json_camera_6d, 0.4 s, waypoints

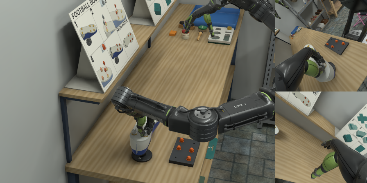R 274 -262 1899, 0 87 49, -92 -19 34, 96, tips 15 -12 123, 21 106 124, 4 106 125, -13 107 122, -28 104 102. L 27 154 1615, 0 86 50, -63 39 -67, 8, tips 13 -35 124, 23 -59 125, 6 -56 124, -10 -43 56, -22 -42 51. Base. Camera 1074, 0 -87 -49
{"right": {"position": [0.274, -0.262, 1.899], "rotation": [-0.393, 0.456, -0.799, -0.919, -0.192, 0.343], "gripper": 0.096, "thumb": [0.015, -0.012, 0.123], "index": [0.021, 0.106, 0.124], "middle": [0.004, 0.106, 0.125], "ring": [-0.013, 0.107, 0.122], "little": [-0.028, 0.104, 0.102]}, "left": {"position": [0.027, 0.154, 1.615], "rotation": [0.776, 0.315, -0.546, -0.631, 0.390, -0.671], "gripper": 0.008, "thumb": [0.013, -0.035, 0.124], "index": [0.023, -0.059, 0.125], "middle": [0.006, -0.056, 0.124], "ring": [-0.010, -0.043, 0.056], "little": [-0.022, -0.042, 0.051]}, "base": [0.000, 0.000, 0.000]}

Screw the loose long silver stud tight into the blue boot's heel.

{"right": {"position": [0.274, -0.262, 1.899], "rotation": [-0.393, 0.455, -0.799, -0.920, -0.191, 0.343], "gripper": 0.096, "thumb": [0.015, -0.012, 0.123], "index": [0.021, 0.106, 0.124], "middle": [0.004, 0.106, 0.125], "ring": [-0.013, 0.107, 0.122], "little": [-0.028, 0.104, 0.102]}, "left": {"position": [0.029, 0.154, 1.615], "rotation": [0.923, 0.186, -0.338, -0.385, 0.455, -0.803], "gripper": 0.014, "thumb": [0.013, -0.032, 0.124], "index": [0.023, -0.062, 0.125], "middle": [0.006, -0.059, 0.124], "ring": [-0.010, -0.042, 0.056], "little": [-0.021, -0.041, 0.051]}, "base": [0.000, 0.000, 0.000]}
